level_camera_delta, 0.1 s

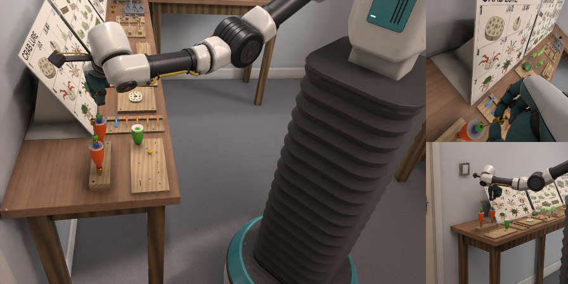R -242 509 764, 0 100 0, -49 0 87, 2, tips 18 34 106, 19 57 109, 6 45 63, -10 43 56, -22 42 51. Base. Camera 691, 6 62 78, 100 -10 0

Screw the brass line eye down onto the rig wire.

R500500501500463500507t500494501i499507500m500499502r500499501l501499501 B500500500
